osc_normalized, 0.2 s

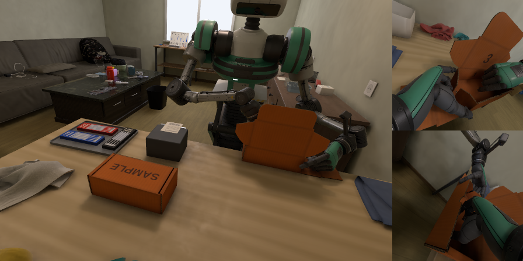R 428 132 17, 26 1 -96, -1 100 0, 27, tips 14 17 124, 15 74 125, 6 44 74, -10 40 66, -21 39 59. L 434 257 28, -6 -87 -49, -100 8 -1, 76, tips 19 11 123, 26 -116 120, 6 -44 74, -10 -40 66, -21 -39 59. Base. Camera 1093 18 412, -86 -19 -46, -26 96 8

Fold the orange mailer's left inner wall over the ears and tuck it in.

[0.000, 0.000, 0.000, 0.000, 0.000, 0.000, 0.42, 0.000, 0.000, 0.000, 0.000, 0.000, 0.000, 0.000, 0.000, 0.000, 0.000, 0.000, 0.000, 0.000, 0.000, 0.000, -0.010, 0.176, 0.041, 0.087, -0.031, 0.074, -0.53, 0.000, 0.000, 0.000, 0.007, 0.006, 0.003, 0.000, 0.000, 0.000, 0.000, 0.000, 0.000, 0.000, 0.000, 0.000, 0.000, 0.000, 0.000]
